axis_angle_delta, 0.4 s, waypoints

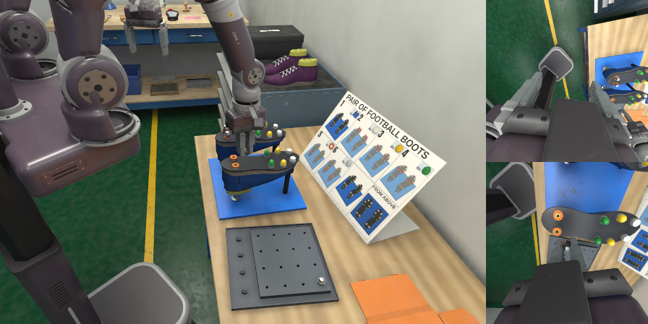R 375 -280 223, 1 0 -100, 95 -31 1, 16. L 370 138 391, 0 0 -100, 57 -82 0, 94. Base. Camera -140 -749 724, 58 53 -62, 69 -72 3

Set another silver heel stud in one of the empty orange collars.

right position: 0.5 4.5 -0.8; rotation: 0.02 0.02 1.00 14.9; gripper: 0.0
left position: 0.0 0.0 0.0; rotation: -0.72 -0.69 0.03 0.1
base: 0.0 0.0 0.0
